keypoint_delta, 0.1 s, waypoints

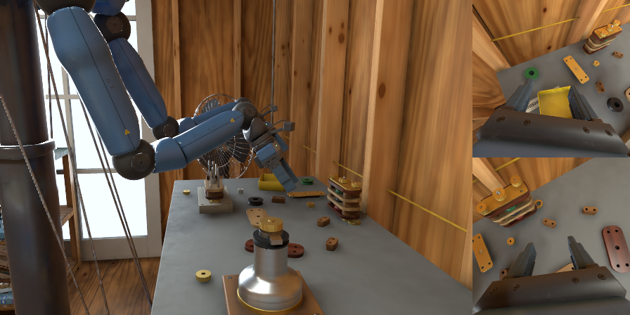R 150 256 914, 57 81 -16, -24 -3 -97, 64. L 167 230 1288, 63 69 -35, -50 2 -87, 70. Base. Camera 1227, 0 20 98, 100 0 0

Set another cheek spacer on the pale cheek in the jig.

R526529436520486469494487478 L499500500 B500500500
